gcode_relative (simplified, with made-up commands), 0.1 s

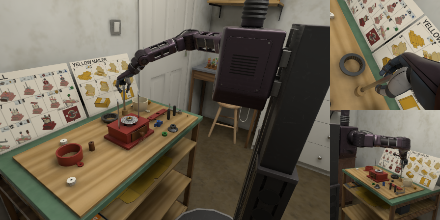R 615 -150 154, 0 0 -100, 94 33 0, 20, tips 13 22 104, 20 55 105, 5 54 105, -8 34 56, -18 33 50. Base. Camera 24 661 523, 36 -83 -43, -91 -41 5

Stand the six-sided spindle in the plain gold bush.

G91 G1 X-0.2 Y-0.2 Z-0.8 A0.0 B0.0 C0.0 S11.6
M100 (thumb) 0.0 1.1 0.0
M100 (index) 0.0 -1.4 0.0
M100 (middle) 0.0 -1.4 0.0
